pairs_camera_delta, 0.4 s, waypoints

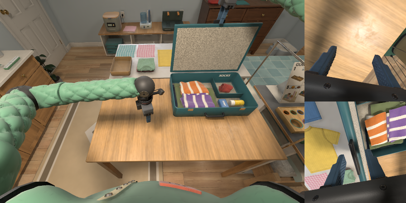R 416 -498 809, -5 66 75, 0 75 -66, 38. L -30 67 705, 1 61 79, 27 76 -59, 71. Base. Head 0 52. Camera 1620, -2 -61 -79

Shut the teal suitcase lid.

R: position x=+0 y=+15 z=+16 rotation rx=+0.0 ry=-0.1 rz=+0.0 grip=-4 | L: position x=+0 y=+0 z=+0 | base forward=+0 left=+0 turn_left=+0.0
